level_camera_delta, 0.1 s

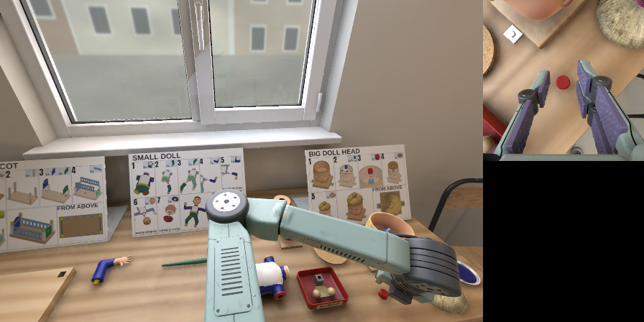R 384 519 295, 31 88 37, 77 0 -64, 33. Base. Head 20 28. Camera 575, 0 47 88, 100 0 0

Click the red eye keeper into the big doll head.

R500516501 B500500500 E499500
